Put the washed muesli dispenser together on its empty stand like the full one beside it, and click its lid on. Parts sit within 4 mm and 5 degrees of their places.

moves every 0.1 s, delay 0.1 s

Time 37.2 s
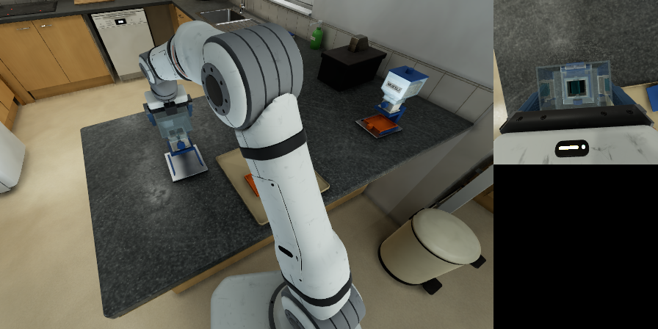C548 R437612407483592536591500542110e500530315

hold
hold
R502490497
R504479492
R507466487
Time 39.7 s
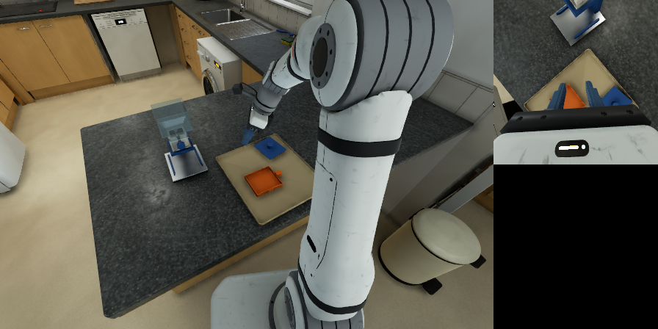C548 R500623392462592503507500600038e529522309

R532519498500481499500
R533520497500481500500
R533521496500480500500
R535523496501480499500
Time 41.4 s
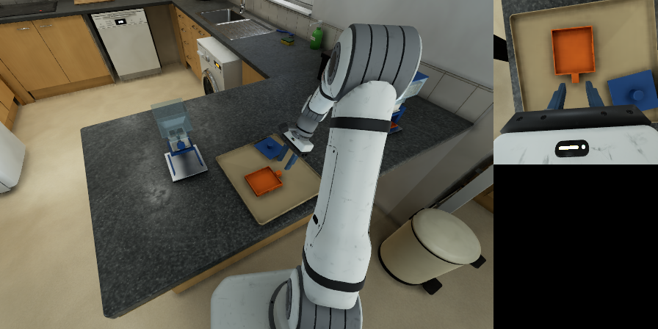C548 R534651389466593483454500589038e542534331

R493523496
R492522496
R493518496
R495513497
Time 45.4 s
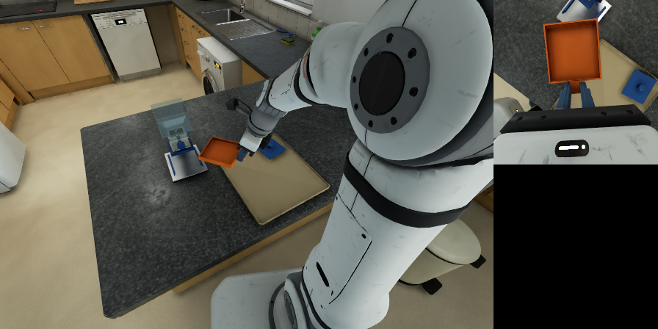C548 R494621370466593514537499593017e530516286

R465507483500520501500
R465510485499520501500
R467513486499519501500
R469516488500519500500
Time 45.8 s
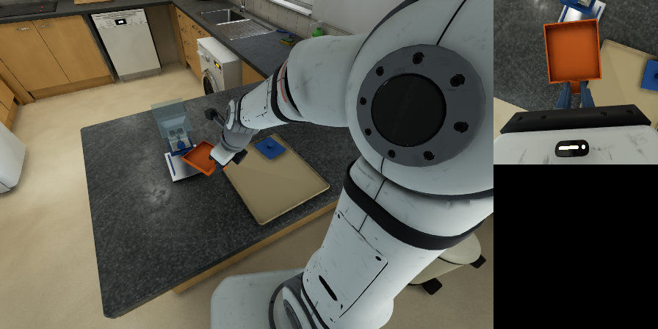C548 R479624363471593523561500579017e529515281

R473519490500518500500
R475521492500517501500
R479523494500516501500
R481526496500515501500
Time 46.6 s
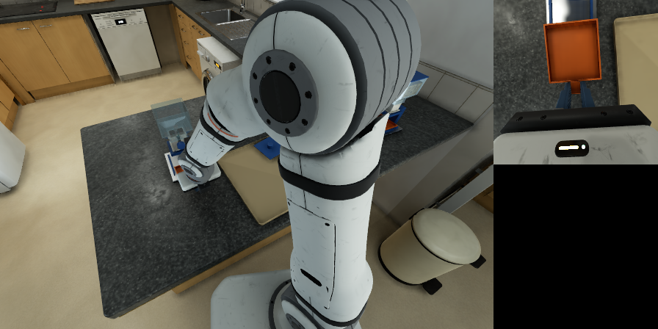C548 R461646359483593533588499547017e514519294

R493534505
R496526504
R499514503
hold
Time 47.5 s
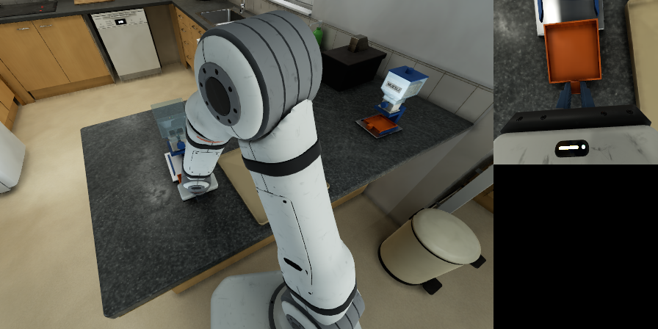C548 R459659361484593534590500543017e502525305

R494501512
R492501516
R492500518
R489499523
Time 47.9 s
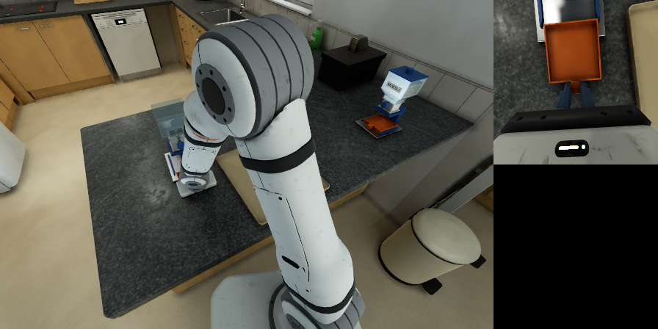C548 R457660364484593534590500543017e500527307

R486499529
R484500535
R483499536
R484499534
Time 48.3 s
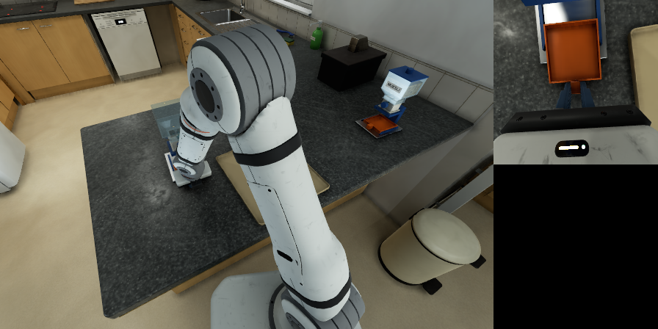C548 R452660376484593534590500543017e497531313

R486500531
R489501524
R493501517
R497501509
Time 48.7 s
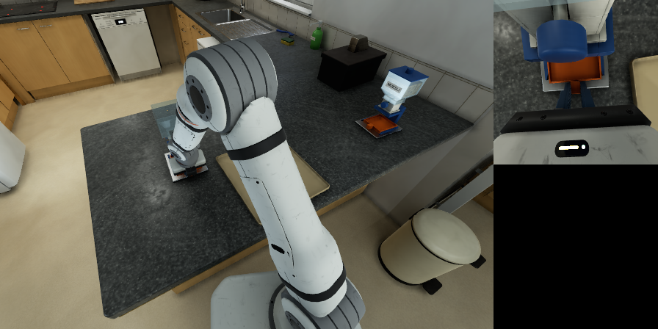C548 R446660388484593534590500543017e494536320

hold
hold
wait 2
R500502501500500500521
hold
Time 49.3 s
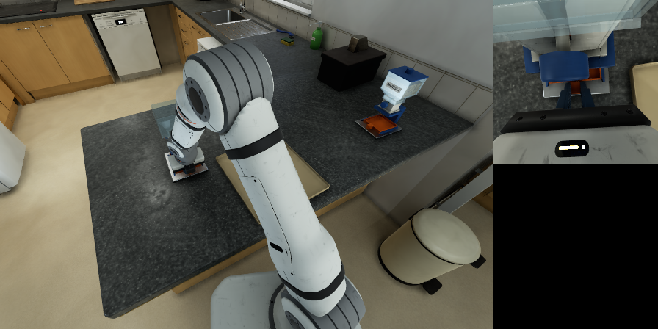C548 R445660390484593534590500543017e493537321

hold
hold
hold
hold
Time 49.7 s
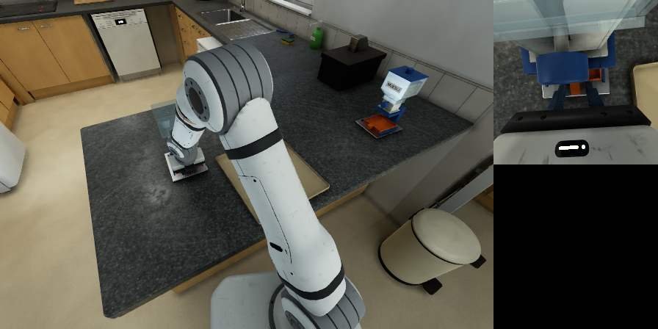C548 R445661390484593534590500543038e493537321

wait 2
R502491497
R504481494
R508469489
R513464488500501500505
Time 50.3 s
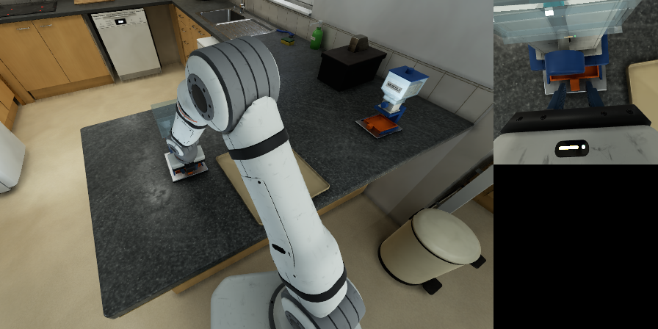C548 R446656389484593534590500543038e495535319

R528468492500504500500
R542476498500507500500
R551486504500511500500
R554493508500515500500
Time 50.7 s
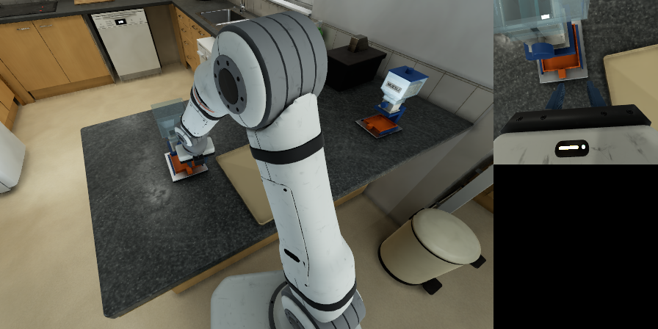C548 R459644386486593535593500537043e505527310

R555497510501517500500
R555498511501517500500
R554498513501517500500
R554499515501518499500
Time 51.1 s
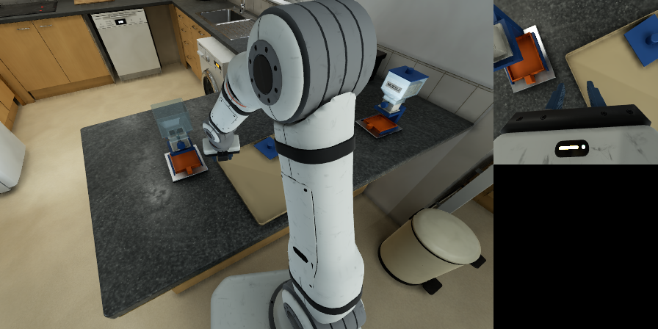C548 R481643390494592538599501514043e514523308

R553499518501518499500
R552499521500517499500
R550498525500517500500
R547498529501518500500
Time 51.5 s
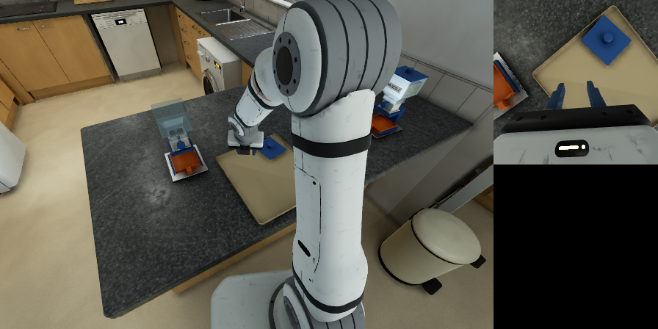C548 R503642398504592539599500490043e520523310

R542498534501517499500
R537500539501515499500
R530505541501511499500
R524511538501507499500
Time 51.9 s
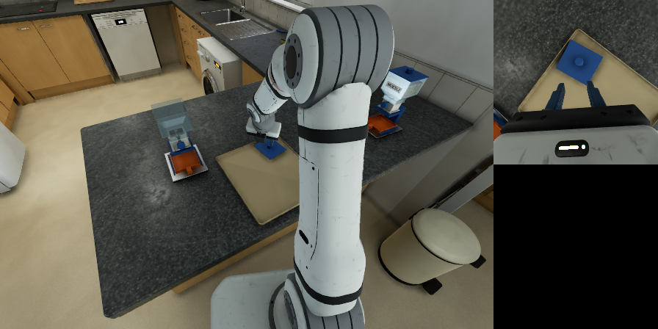C548 R520642412513592538594500467043e524526318

R514516527
R507518514500501500500
R502512504
hold
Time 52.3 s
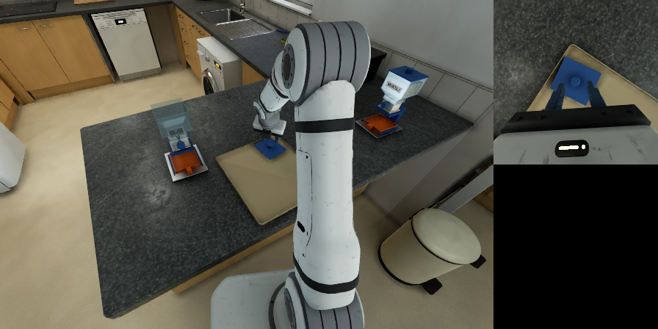C548 R525649421515592537593500463043e525533329

hold
hold
hold
R500508502
R501517505
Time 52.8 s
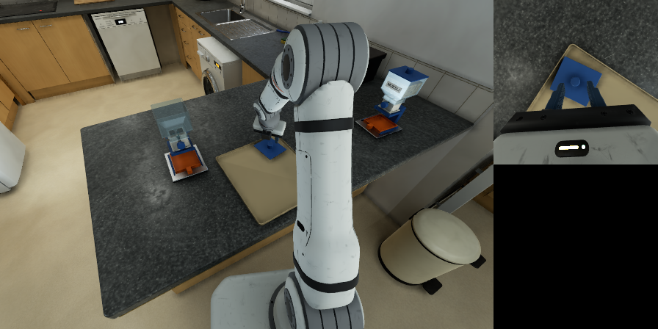C548 R525649421515592537593500463043e525533330

R501523507
R502522508
R502518506
R502513505
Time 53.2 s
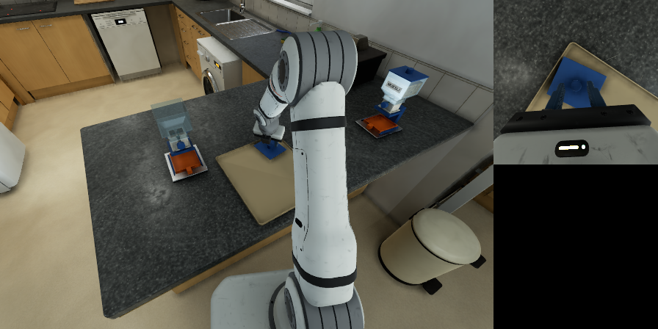C548 R526657424515592537593500463043e525538336

R502507503
R501502501
hold
hold
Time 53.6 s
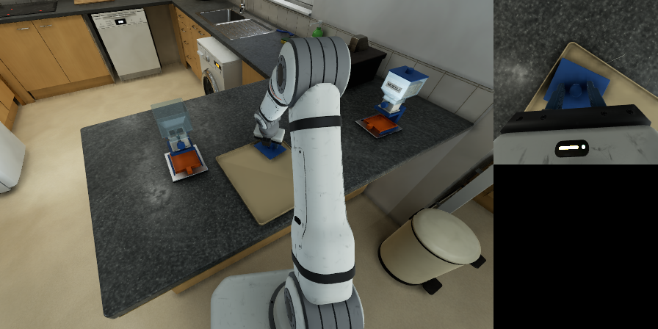C548 R526661425515592537593500463043e525540338

hold
R500500500501500500460
R500500500501500500460
R500499500500500500460
R500499500500500500463
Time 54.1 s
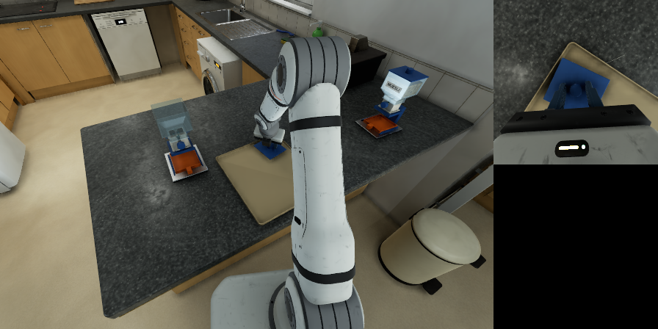C548 R526661425515591538593500463032e525540338

hold
R500500499500500500500
hold
R500500500
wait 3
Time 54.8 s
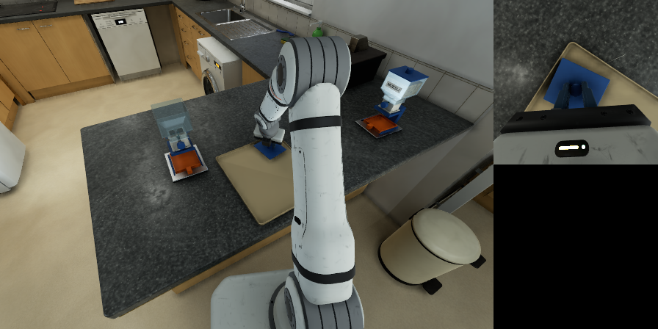C548 R526660425515591538593500463022e525540338

hold
R500490500
R499479499
R493466498500499500500
R485459496500497500500
R477454496500493500500
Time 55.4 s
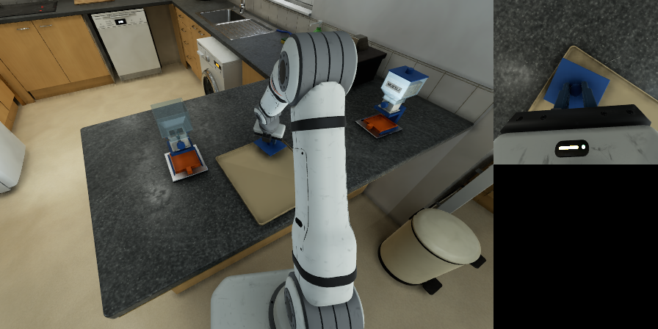C548 R525653425515591538593500463022e525536334

R471454494500489500500
R469457493500485500500
R468459494500482500500
R468461494500481500500
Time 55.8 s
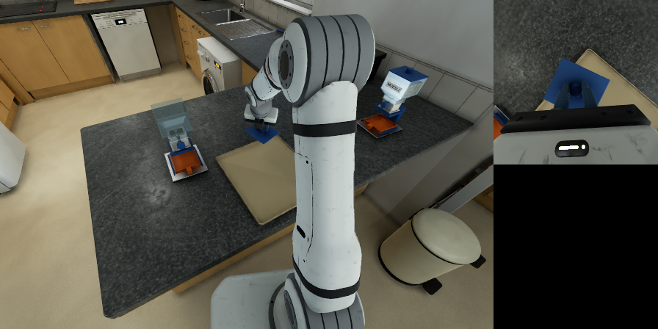C548 R515635423509591540597500477022e523529323

R468463494500481500500
R468464493500481500500
R467463493500481500500
R467464493500481500500
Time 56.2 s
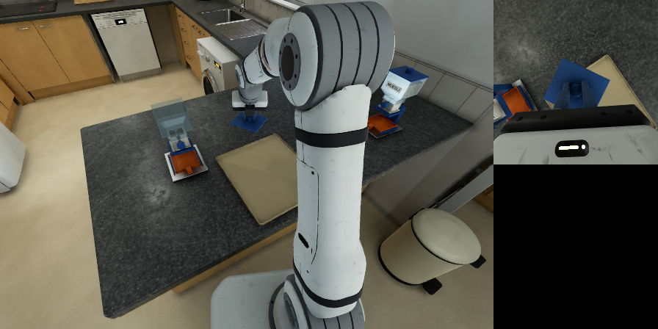C548 R501619421499591541600500504022e522525315

R466464493500481501500
R466466493500481501500
R465466492500481500500
R464467492500481500500
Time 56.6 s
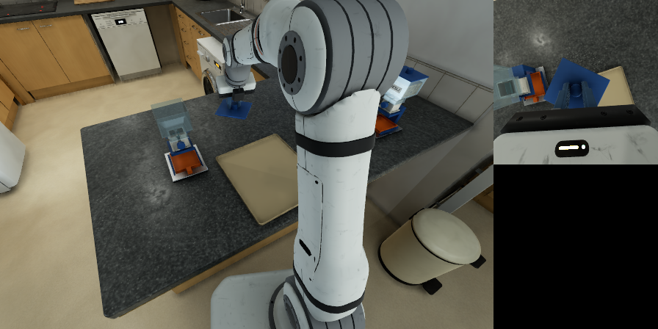C548 R487604418487591539595500531022e521523310

R463468491500481500500
R462470491500481500500
R461471491500481500500
R459474491500481501500
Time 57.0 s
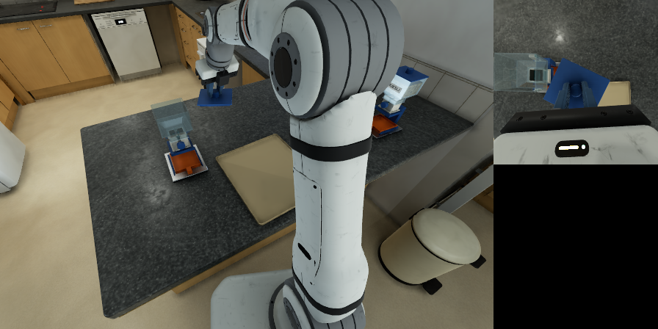C548 R472591414478591534584499555022e519522308

R457478490500481501500
R453486488500482501500
R449495488500484500500
R452510489500489500500
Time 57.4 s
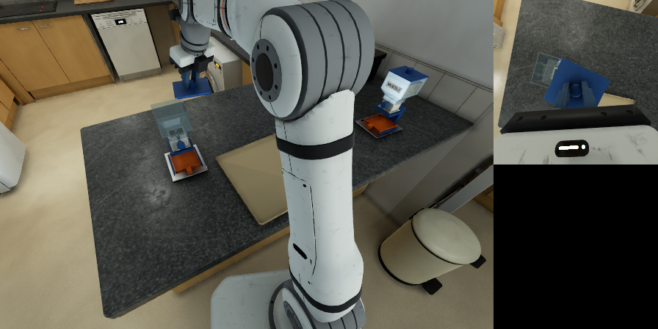C548 R454582410469591527566500575022e514524311

R459521491500493500500
R474525494
R487522497
R497513499
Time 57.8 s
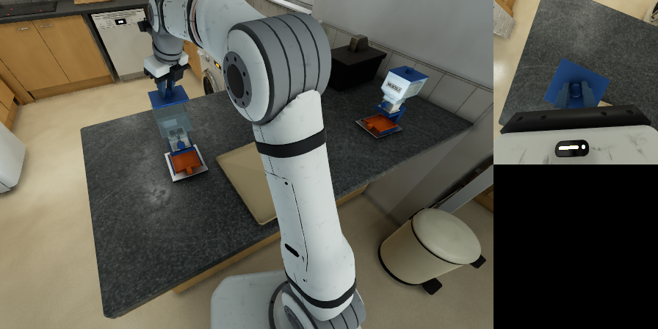C548 R438589407467591523557499582022e507528314

hold
hold
hold
hold
R500503500
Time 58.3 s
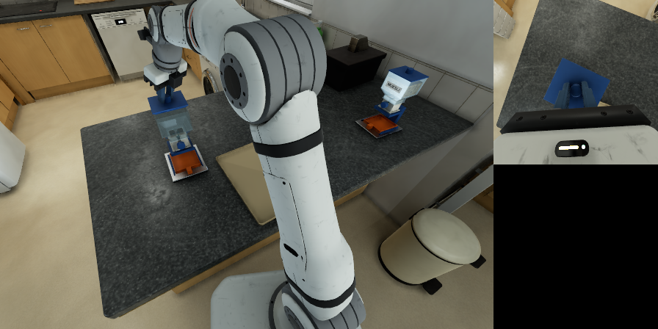C548 R437592407466591524557500582022e506528314

R500506500499500501500
R500508499
R500508500
R500508500
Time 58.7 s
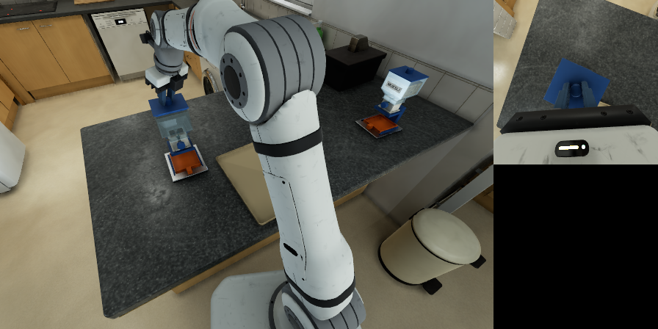C548 R437595406466591523557501582022e506528315

R500507500
R500504499
R500501499
hold
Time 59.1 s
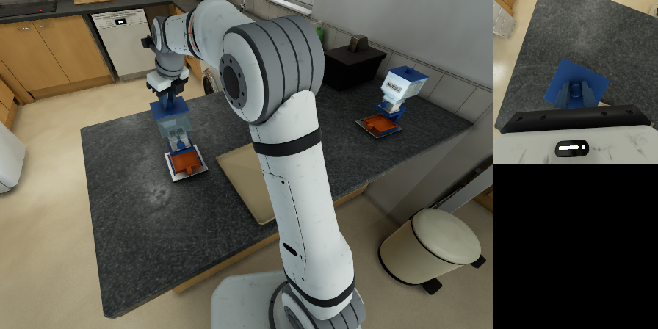C548 R437597406466591523557501582022e506528315

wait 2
R500505501
R499510502
R499514502
R499518503
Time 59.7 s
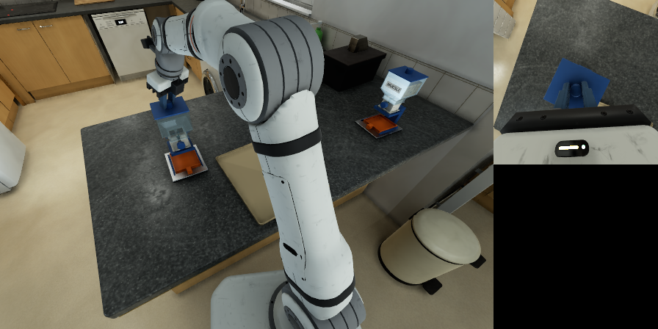C548 R436598407466591523557500582022e505529316

R498519503
R499517502
R499512502
R500506501
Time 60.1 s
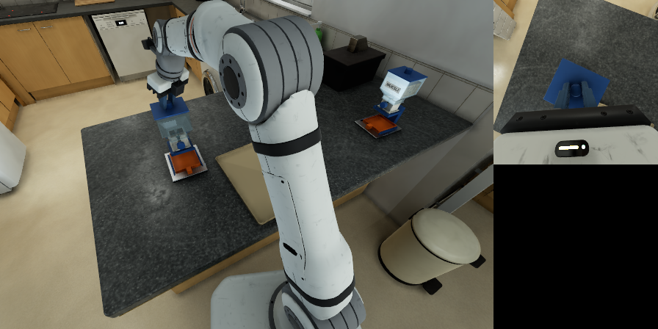C548 R436598407465590524557500582022e505529316

R500501500
R500497500
R500495500
R501493500
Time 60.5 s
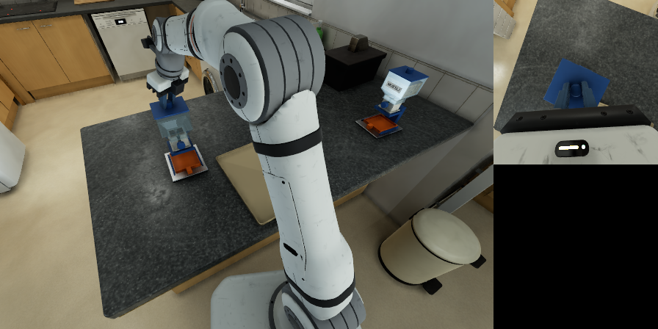C548 R437597406466591523557501582022e506528315

R501494499
hold
hold
hold
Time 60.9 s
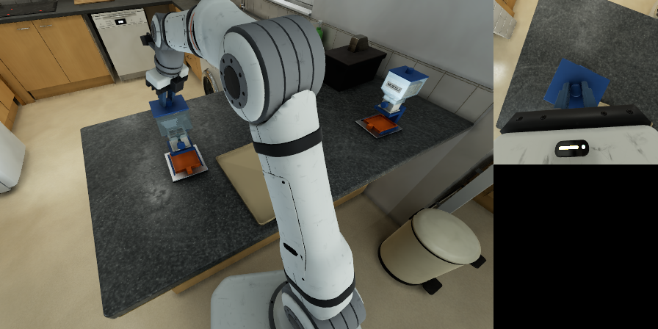C548 R437596406466591523557501582022e506528315

hold
R500502500
R500504500
R500504500
R501503499500500499521
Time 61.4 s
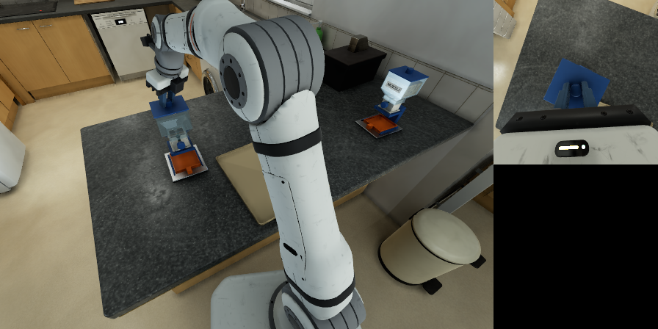C548 R437597407466591523557501582022e506528315

R501501499
hold
hold
hold
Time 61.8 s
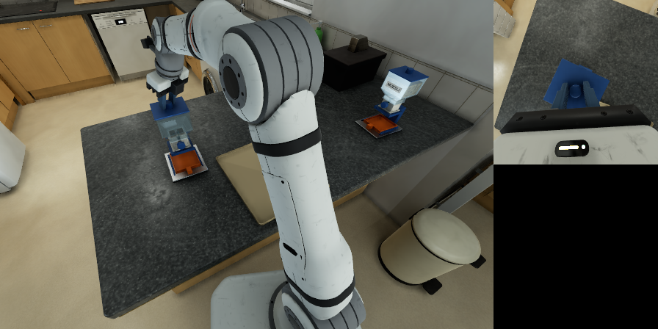C548 R437598406466591523557501582033e506529315

hold
R500499500
R502493498
R505485496
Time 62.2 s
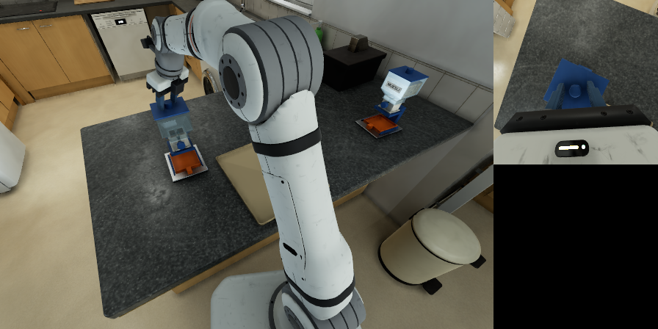C548 R437597406466591523557501582043e505529315

R509476494
R512470493
R513467492
R513468492
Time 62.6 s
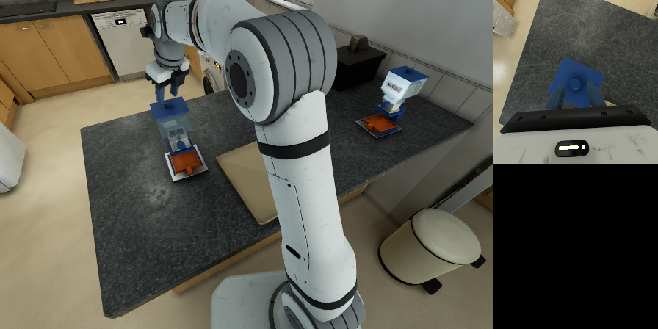C548 R440589404466591523557500582043e508526312

R510473493
R507482495
R503490498
hold
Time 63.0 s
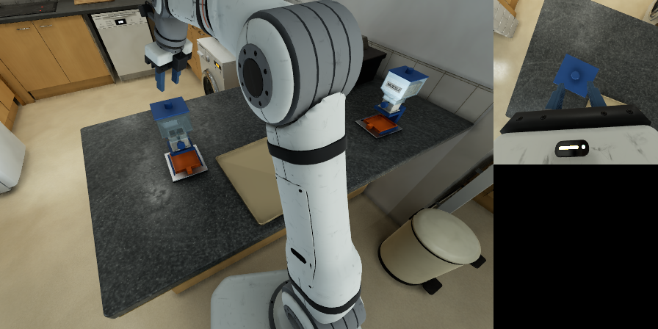C548 R444578402466591523557500582043e511524308

R500500500
hold
hold
hold
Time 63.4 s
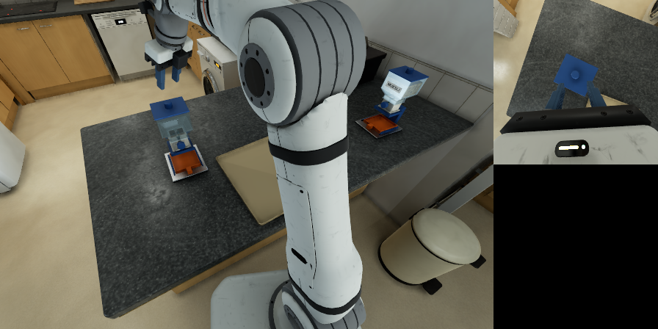C548 R444577401466591523557501582043e512524308

hold
hold
hold
hold
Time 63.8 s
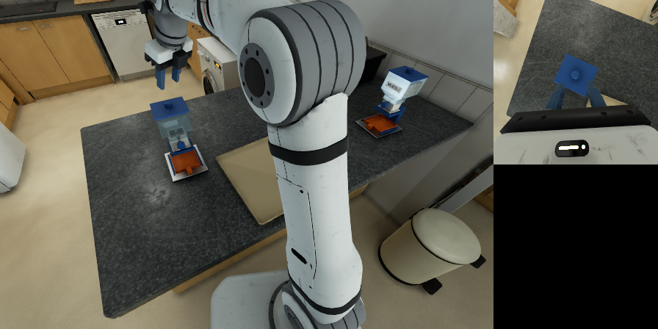C548 R444577401466591523557501582043e512524308

hold
hold
hold
hold
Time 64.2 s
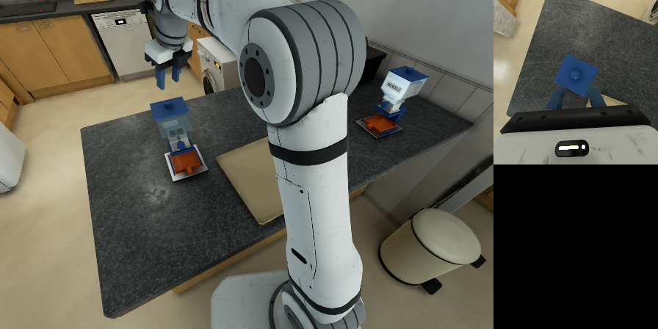C548 R444577401466591523557501582043e512524308

done
